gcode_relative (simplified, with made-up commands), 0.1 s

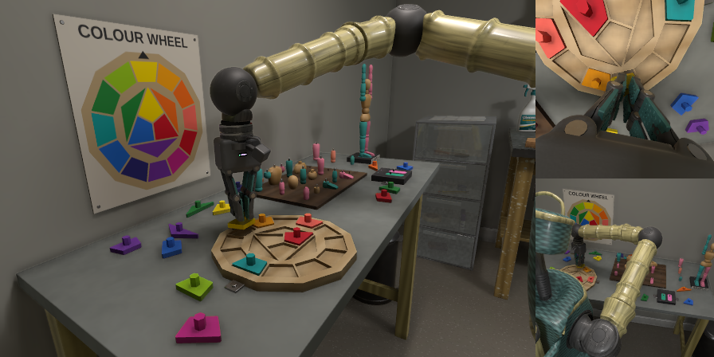R 595 285 64, 0 0 -100, 16 99 0, 8. Base. Camera 62 570 297, 80 -53 -27, -56 -83 -4

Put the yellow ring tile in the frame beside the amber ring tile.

G91 G1 X0.3 Y0.3 Z-0.2 A0.0 B0.0 C0.0 S0.0
